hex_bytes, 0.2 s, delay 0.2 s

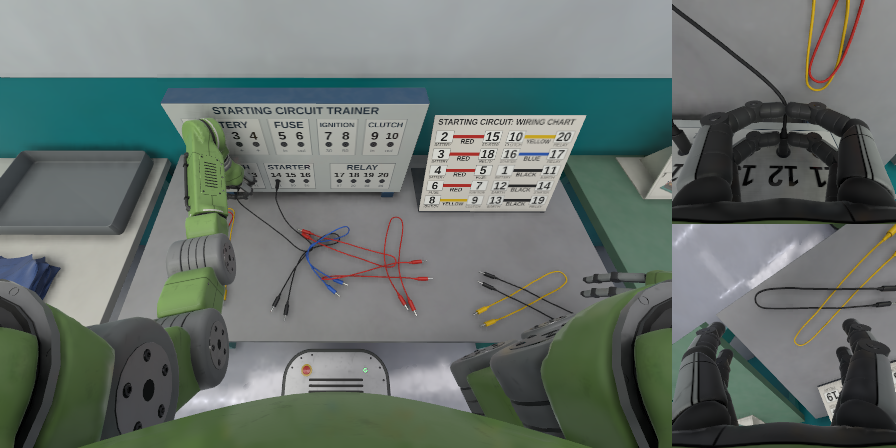R 644 619 154, 3 100 6, -87 0 49, 126, tips 18 -74 147, 18 74 147, -18 74 147, -18 -74 147. L -304 699 512, 0 100 9, -100 0 0, 0, tips 19 8 130, 18 -7 130, -18 -11 130, -18 11 130. Base. Head 0 60. Camera 1597, 0 87 50, 100 0 0

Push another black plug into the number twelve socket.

80080080080080080000080080080080080080080080080080080080094A8057027F57FF7C8DA98008008008008067F78007FD7FD800810806800800800800800
